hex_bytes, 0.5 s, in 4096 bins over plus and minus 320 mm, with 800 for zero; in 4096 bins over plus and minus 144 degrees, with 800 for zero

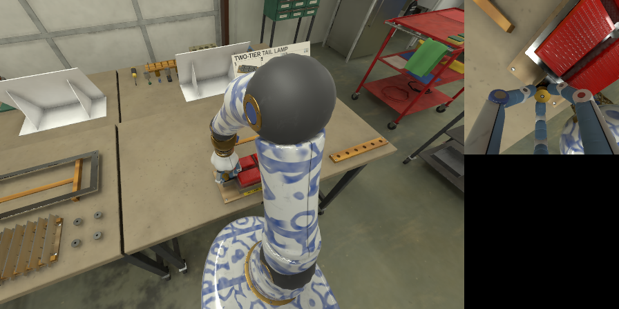R -25 628 386, -1 100 0, 58 1 -81, 23, tips 0 -18 146, 18 9 146, -18 8 146. Base. Camera 1547, 0 79 61, 100 0 0

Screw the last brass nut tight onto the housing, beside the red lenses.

7FC7FF7FA7FE80480DC9E8007CC80F85081881B7B5823819800800800
